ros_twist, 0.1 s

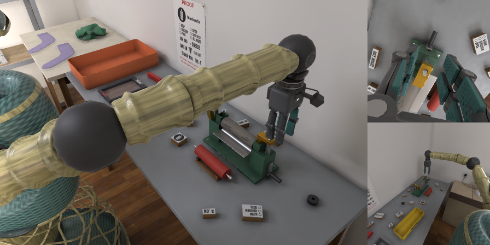R 889 -51 200, 0 1 -100, -69 -72 0, 39. Camera 692 -680 722, -9 79 -61, 100 6 -6

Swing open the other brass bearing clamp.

twist: {linear: {x: -0.061, y: 0.050, z: -0.062}, angular: {x: -0.03, y: 0.04, z: -0.39}}
gripper: {position: 0.039}
